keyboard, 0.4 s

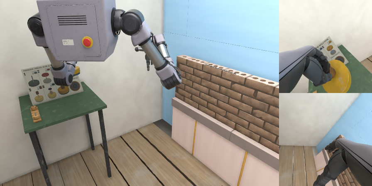R 53 448 1342, 2 100 4, 17 -4 98, 96, tips 15 -12 123, 26 105 124, 5 106 125, -16 106 122, -40 102 103. L -541 429 1466, 0 100 0, 57 0 -82, 32, tips 16 -25 123, 23 -71 125, 5 -72 125, -12 -65 121, -32 -66 110. Base. Camera 1607, -2 44 90, 100 4 0

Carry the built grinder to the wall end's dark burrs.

L> x15 B 59 20 -10.4
